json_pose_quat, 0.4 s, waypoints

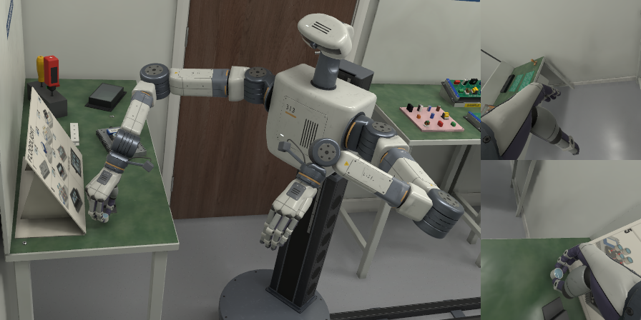R 634 -306 31, 0 0 -100, 99 17 0, 17, tips 15 32 124, 23 65 125, 6 63 125, -10 41 58, -21 41 52. L 524 218 245, 0 0 -100, -100 0 0, 96, tips 15 12 123, 21 -106 124, 4 -106 125, -13 -107 122, -28 -104 102. Base. Camera 1523 749 1130, -70 -48 -53, -63 76 14
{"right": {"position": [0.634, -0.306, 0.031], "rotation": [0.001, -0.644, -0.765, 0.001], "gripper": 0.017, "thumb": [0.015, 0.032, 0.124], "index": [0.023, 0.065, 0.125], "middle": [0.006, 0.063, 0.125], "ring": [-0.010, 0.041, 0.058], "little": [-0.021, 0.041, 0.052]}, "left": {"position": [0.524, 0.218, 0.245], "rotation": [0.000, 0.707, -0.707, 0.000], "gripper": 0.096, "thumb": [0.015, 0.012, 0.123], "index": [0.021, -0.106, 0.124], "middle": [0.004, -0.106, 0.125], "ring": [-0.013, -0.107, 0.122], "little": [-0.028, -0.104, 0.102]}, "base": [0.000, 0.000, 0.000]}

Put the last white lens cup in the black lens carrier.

{"right": {"position": [0.601, -0.337, 0.067], "rotation": [0.000, -0.641, -0.768, 0.001], "gripper": 0.002, "thumb": [0.016, 0.041, 0.121], "index": [0.023, 0.060, 0.124], "middle": [0.006, 0.059, 0.123], "ring": [-0.010, 0.042, 0.056], "little": [-0.021, 0.042, 0.051]}, "left": {"position": [0.524, 0.217, 0.246]}}
